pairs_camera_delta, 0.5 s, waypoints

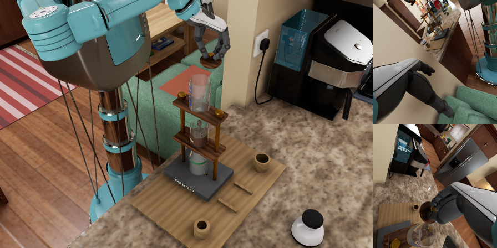R 65 -190 942, 1 75 66, 100 -6 6, 9, tips 15 35 123, 22 59 125, 4 60 124. L 86 -490 1607, 1 75 66, -26 -64 73, 96, tips 15 12 123, 21 -106 124, 4 -106 125. Base. Camera 938, -1 -75 -66

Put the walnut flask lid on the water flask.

R: position x=-28 y=+37 z=-23 rotation rx=+0.0 ry=-4.5 rz=-3.7 grip=-9 thumb thumb_x=+2 thumb_y=+11 thumb_z=-3 index index_x=-2 index_y=-8 index_z=-3 middle middle_x=+1 middle_y=-5 middle_z=-2 | L: position x=+0 y=+0 z=+0 | base forward=+0 left=+0 turn_left=+0.0
